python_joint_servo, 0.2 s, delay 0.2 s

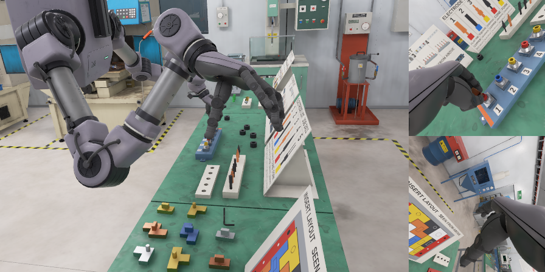R joints 25 32 122 -7 -104 -2, 483 -506 468, 2 -57 -82, 96 -23 19, 96, tips 15 -12 123, 26 105 124, 5 106 125, -16 106 122, -40 102 103. L joints 6 52 60 90 -57 -68, 420 610 89, 4 0 -100, -87 50 -4, 5, tips 15 -35 124, 21 -57 126, 5 -53 125, -12 -43 56, -28 -40 51. Torso joints 638. Base. Camera 444 -1020 666, -5 93 -38, 100 3 -6
right.servo_j([0.439, 0.559, 2.129, -0.117, -1.812, -0.027])
right.gripper.move(0.096)
right.move_thumb(0.015, -0.012, 0.123)
right.move_index(0.026, 0.105, 0.124)
right.move_middle(0.005, 0.106, 0.125)
right.move_ring(-0.016, 0.106, 0.122)
right.move_little(-0.040, 0.102, 0.103)
left.servo_j([0.103, 0.900, 1.055, 1.563, -0.989, -1.192])
left.gripper.move(0.005)
left.move_thumb(0.015, -0.035, 0.124)
left.move_index(0.021, -0.057, 0.126)
left.move_middle(0.005, -0.053, 0.125)
left.move_ring(-0.012, -0.043, 0.056)
left.move_little(-0.028, -0.040, 0.051)
torso.move(0.638)
base.move(0.000, 0.000, 0.000)

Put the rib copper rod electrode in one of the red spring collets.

left.servo_j([0.091, 0.904, 1.066, 1.564, -0.975, -1.173])
left.gripper.move(0.006)
left.move_thumb(0.015, -0.034, 0.124)
left.move_index(0.021, -0.058, 0.126)
left.move_middle(0.005, -0.054, 0.125)
